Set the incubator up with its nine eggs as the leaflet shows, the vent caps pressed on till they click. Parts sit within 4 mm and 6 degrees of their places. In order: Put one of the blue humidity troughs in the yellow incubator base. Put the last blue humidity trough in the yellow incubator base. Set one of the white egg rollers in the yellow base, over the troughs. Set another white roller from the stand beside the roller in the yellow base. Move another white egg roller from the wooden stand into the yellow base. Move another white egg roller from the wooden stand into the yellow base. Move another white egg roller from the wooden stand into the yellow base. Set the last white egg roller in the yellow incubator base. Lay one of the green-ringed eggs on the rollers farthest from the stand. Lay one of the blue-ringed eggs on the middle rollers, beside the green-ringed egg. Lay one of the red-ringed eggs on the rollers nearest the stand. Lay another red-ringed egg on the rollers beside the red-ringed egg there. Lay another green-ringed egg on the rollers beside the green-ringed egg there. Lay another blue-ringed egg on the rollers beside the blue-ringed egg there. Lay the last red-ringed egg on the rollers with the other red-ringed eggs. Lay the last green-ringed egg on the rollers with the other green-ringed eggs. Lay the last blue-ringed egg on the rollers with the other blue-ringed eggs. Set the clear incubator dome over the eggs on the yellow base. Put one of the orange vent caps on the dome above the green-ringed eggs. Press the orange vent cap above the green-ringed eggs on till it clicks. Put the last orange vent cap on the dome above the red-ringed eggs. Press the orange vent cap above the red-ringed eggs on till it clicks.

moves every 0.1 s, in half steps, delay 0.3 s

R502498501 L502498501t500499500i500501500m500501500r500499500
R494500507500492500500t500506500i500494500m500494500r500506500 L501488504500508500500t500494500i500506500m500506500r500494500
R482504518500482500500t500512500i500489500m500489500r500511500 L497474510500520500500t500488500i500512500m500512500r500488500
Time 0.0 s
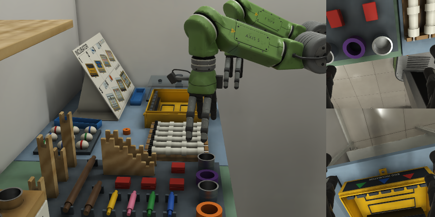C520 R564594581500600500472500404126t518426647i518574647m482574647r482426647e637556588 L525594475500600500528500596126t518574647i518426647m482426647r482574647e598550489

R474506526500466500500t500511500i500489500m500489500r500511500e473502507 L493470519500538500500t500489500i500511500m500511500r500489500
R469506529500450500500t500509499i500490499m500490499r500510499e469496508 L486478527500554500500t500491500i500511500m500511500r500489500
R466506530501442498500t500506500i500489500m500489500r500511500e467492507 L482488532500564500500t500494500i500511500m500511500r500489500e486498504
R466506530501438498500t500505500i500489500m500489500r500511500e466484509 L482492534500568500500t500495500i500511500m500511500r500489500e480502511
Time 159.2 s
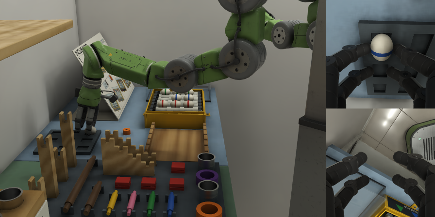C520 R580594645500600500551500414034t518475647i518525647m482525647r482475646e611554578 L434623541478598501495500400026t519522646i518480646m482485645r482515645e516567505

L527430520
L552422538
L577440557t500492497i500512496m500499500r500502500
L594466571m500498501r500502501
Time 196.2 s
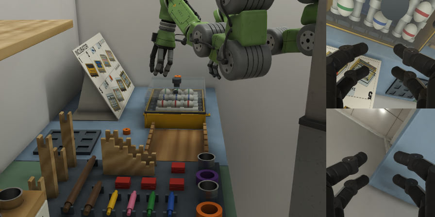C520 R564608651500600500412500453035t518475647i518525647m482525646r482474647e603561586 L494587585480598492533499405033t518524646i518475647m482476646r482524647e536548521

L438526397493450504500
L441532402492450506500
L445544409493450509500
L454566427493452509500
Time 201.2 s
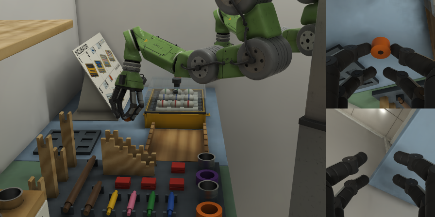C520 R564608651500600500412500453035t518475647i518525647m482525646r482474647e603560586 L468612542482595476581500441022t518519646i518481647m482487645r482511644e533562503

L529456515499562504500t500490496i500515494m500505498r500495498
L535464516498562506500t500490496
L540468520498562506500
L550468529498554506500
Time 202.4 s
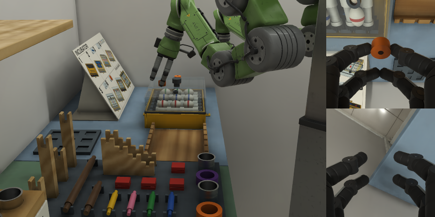C520 R564608651500600500412500453035t518475647i518525647m482525646r482474647e603560586 L498586561465594503491500400021t518518646i518481646m482492642r482506642e547561495

L504512499t500495498i500507498m500496502r500504502
Lt500496498i500505498m500494502r500506502
Lt500496499
L501500498i500506498
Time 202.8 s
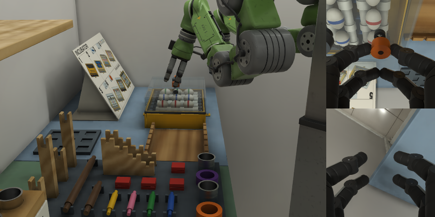C520 R564608651500600500412500453035t518475647i518525647m482525646r482474647e603560586 L507591567466594502492499400021t518518646i518481646m482492642r482506642e547563497

L500510500
L498520499
L499524498
L501522498
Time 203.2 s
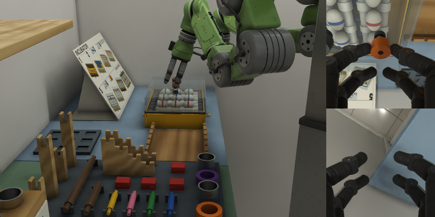C520 R564608651500600500412500453035t518475647i518525647m482525646r482474647e603560586 L507591567466594502492500400022t518519646i518481646m482487644r482511644e547563497

Le499524502
hold
L501500498
hold
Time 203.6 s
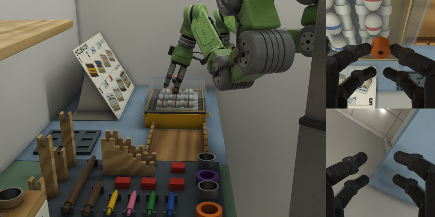C520 R564608651500600500412500453035t518475647i518525647m482525646r482474647e603560586 L507596567466594502492500400022t518519646i518481646m482487644r482512644e548566497

Lt500497499i500505499
Lt500499500i500502500
Lt500501500i500499500
Lt500502500i500499500m500498500r500502500
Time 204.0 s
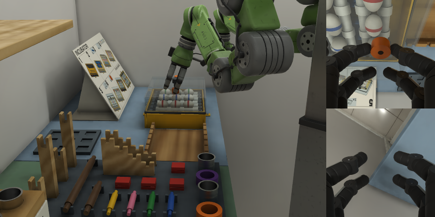C520 R564608651500600500412500453035t518475647i518525647m482525646r482474647e603560586 L507596567466594502492500400022t518519646i518481646m482487644r482512644e548567497

Lt500502500i500498500m500497500r500503500
Lt500503500i500498500m500497500r500504500
Lt500503500i500496500m500495501r500506501
Lt500503500i500498500m500494502r500507502
Lm500494502r500507502
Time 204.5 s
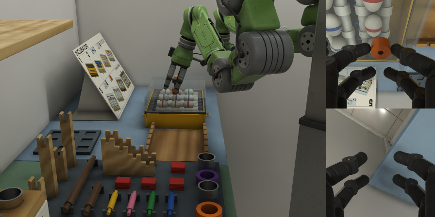C520 R564608651500600500412500453035t518475647i518525647m482525646r482474647e603560586 L507596567466594502492500400026t518521647i518479646m482485644r482513644e548567497

Lm500495501r500506501
L501498498r500504501
L501492498i500499500
L501484498
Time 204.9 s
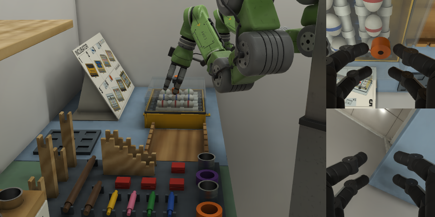C520 R564608651500600500412500453035t518475647i518525647m482525646r482474647e603560586 L507596567466594502492500400032t518524647i518476646m482479646r482520646e548567497

L501480498
L500482500
L499488498m500499500
hold
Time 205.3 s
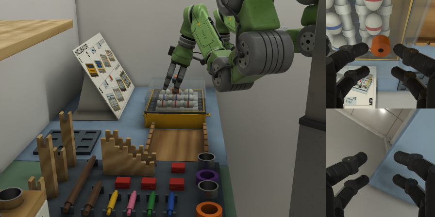C520 R564608651500600500412500453035t518475647i518525647m482525646r482474647e603560586 L507595567466594502492500400033t518524647i518476646m482476646r482524647e547566497

hold
hold
Lt500495500i500505500m500504500r500495500
hold
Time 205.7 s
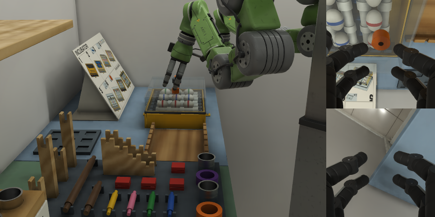C520 R564608651500600500412500453035t518475647i518525647m482525646r482474647e603560586 L507592567466594502492500400033t518524647i518475647m482475646r482524647e547565498

Lt500495500i500505500r500495500
Lt500495500i500505500m500504500r500495500
Lt500495500i500505500m500504500r500495500
Lt500495500i500505500m500504500r500495500
Lt500495500i500505500m500504500r500495500
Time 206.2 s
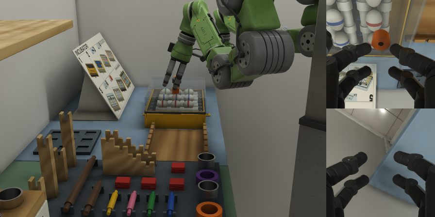C520 R564608651500600500412500453035t518475647i518525647m482525646r482474647e603560586 L507592567466594502492500400023t518519647i518480646m482479646r482519647e547565498

Lt500495500i500505500m500504500r500495500
Li500505500m500504500r500495500
Lt500499500i500500499m500504501r500497500
Lm500504501
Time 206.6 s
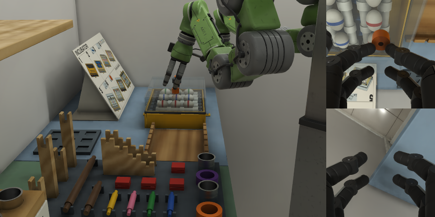C520 R564608651500600500412500453035t518475647i518525647m482525646r482474647e603560586 L507592567466594502492500400011t518512647i518486647m482484646r482513647e547565498

Lt500497499i500505498m500501499r500497499
Lt500493497i500511496m500507496r500491496
Lt500489495i500517494m500512494r500486494
Re499498502 L501502498t500487494i500519492m500513494r500487493e499510504
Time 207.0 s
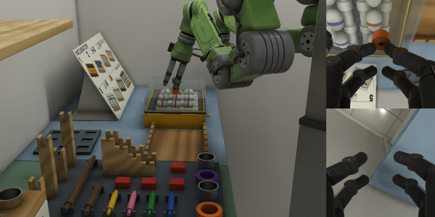C520 R564608651500600500412500453035t518475647i518525647m482525646r482474647e603560586 L507592567466594502492500400010t518511647i518486646m482488647r482510647e547565498

L501508498
L501514498m500510496r500490495
L501520498
L501528498
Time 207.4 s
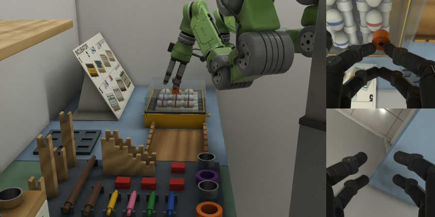C520 R564608651500600500412500453035t518475647i518525647m482525646r482474647e603560586 L507593567466594503492500400009t518511647i518486647m482492644r482504644e547565498

L501534498
L501540498
L499542498
L499544498
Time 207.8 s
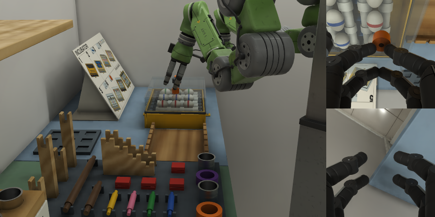C520 R564608651500600500412500453035t518475647i518525647m482525646r482474647e603560586 L507593567466594503492501400009t517512647i518486646m482492644r482504644e547566498

hold
L499538498
L499530498
L499516498
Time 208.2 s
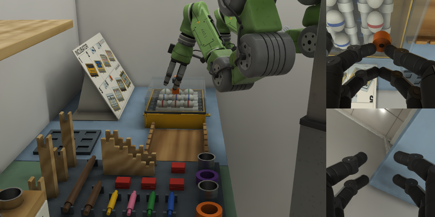C520 R565608650500600500412500453035t518475647i518525647m482525646r482474647e603560586 L507594567466594504492501400010t517512646i518486646m482492644r482504644e547567498

L499502498
L501496498499500502500
L501496496
hold
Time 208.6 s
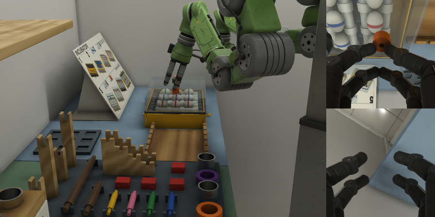C520 R564608651500600500412500453035t518475647i518525647m482525646r482474647e603560586 L507593567467594503492500400009t517512646i518486646m482492644r482504644e547566498

hold
hold
hold
hold
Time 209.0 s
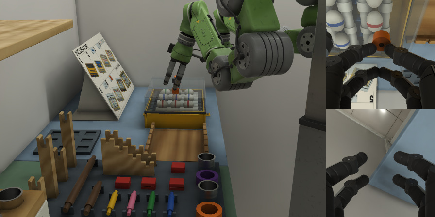C520 R564608651500600500412500453035t518475647i518525647m482525646r482474647e603560586 L507593567466594503492500400009t518512647i518486647m482492644r482504644e547566498

Lt501493496i500512495m500504498r500497498
Lt501504499i500500499m500493501r500510502
L501498498t500511500i500491500m500485502r500519502
Lt500512500i500489500m500485502r500518502
hold
Lt500503500
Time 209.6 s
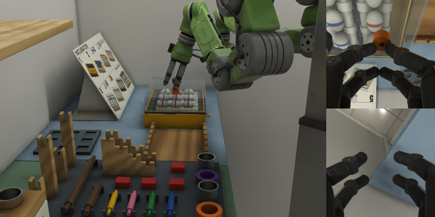C520 R564608651500600500412500453035t518475647i518525647m482525646r482474647e603560586 L507593567466594503492500400011t519513646i518487646m482490645r482508645e547566498

hold
hold
L501506498
L502514499
L503518497
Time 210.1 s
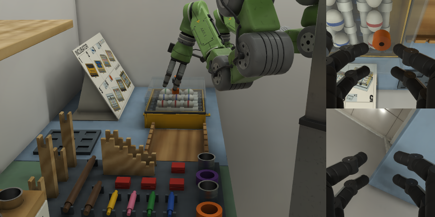C520 R564608651500600500412500453035t518475647i518525647m482525646r482474647e603560586 L507593567466594503492500400032t518524646i518476647m482477646r482524646e547566498

L503516497
hold
L501502498
L501500498
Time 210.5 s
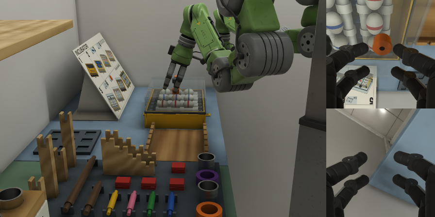C520 R564608651500600500412500453035t518475647i518525647m482525646r482474647e603560586 L507595567466594503492500400032t518524646i518476647m482476646r482524646e547567497

hold
Lt500497500i500503500m500502500r500498500
Lt500495500i500505500m500505500r500495500
hold
Lt500498500i500505500m500505500r500495500
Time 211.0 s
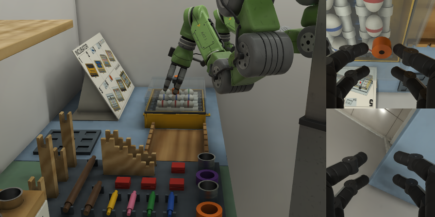C520 R564608651500600500412500453035t518475647i518525647m482525646r482474647e603560586 L507597567466594503492500400032t518524646i518476646m482477646r482524646e548568497

Lt500501500i500505500m500505500r500495500
Lt500498500i500501500m500501500r500499500
Lt500494498i500505498m500505498r500495498
Lt500490497i500510496m500509496r500491496
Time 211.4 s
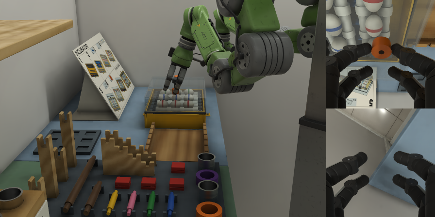C520 R564608651500600500412500453035t518475647i518525647m482525646r482474647e603560586 L507597567466594503492500400024t518520647i518481647m482482646r482518646e548568497

Lt500489496i500512495m500511495r500489495
L501494498m500507497r500493497
L501490498i500513496m500504499r500496499
Lt500491497i500512496m500501500r500499500
